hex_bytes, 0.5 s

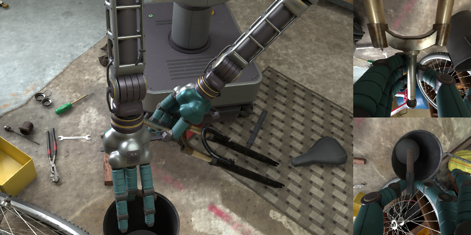R -80 1005 569, -2 97 -26, 32 -24 -92, 17, tips 0 -30 231, 37 124 232, 0 16 234, -37 124 233. L 20 1097 854, -56 81 -14, 9 -11 -99, 0, tips 0 13 231, 37 -2 233, 0 -10 234, -37 -6 233. Camera 1402, 5 76 65, 100 -7 0

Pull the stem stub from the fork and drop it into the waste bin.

849934A7F7E97FE7F7FCF800800800800800800800800800800800800800800800800800800FFD800800800800800800800800800800800800
